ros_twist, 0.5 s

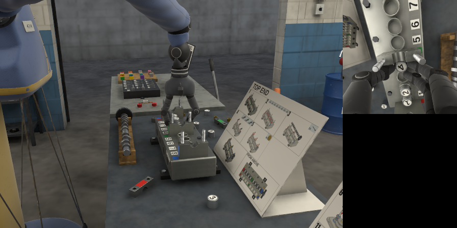R 710 -263 119, 1 0 -100, -99 17 0, 25, tips 0 -24 176, 15 28 179, -15 19 176. Base. Camera 561 -1335 513, 10 94 -31, 99 -11 -2

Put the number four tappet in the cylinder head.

twist: {linear: {x: 0.000, y: -0.001, z: 0.084}, angular: {x: 0.00, y: 0.00, z: 0.00}}
gripper: {position: 0.035}
thumb: {thumb_x: 0.000, thumb_y: -0.010, thumb_z: 0.000}
index: {index_x: 0.000, index_y: 0.003, index_z: -0.002}
middle: {middle_x: 0.000, middle_y: 0.015, middle_z: 0.001}
cmd_vel: {linear: {x: 0.000, y: 0.000}, angular: {z: 0.000}}
